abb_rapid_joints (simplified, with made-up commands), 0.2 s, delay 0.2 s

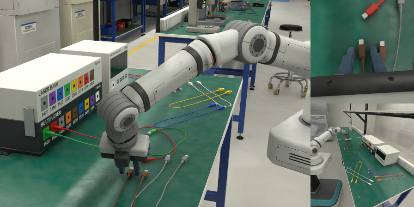R joints -71 67 48 -21 87 138, 348 597 18, 24 -44 -87, -88 -48 1, 28. Torso joints 421. Base. Camera -304 1319 521, 59 -74 -32, -78 -63 3
MoveAbsJ [-71.3,66.8,48.3,-21.4,86.6,137.7], v10, fine, tool0;
g_MoveTo 28.4;
Set_torso [421.4];
Set_base [0.0,0.0,0.0];

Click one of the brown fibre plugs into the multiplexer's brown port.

MoveAbsJ [-71.3,67.0,48.1,-21.4,86.7,137.7], v10, fine, tool0;
g_MoveTo 0.4;
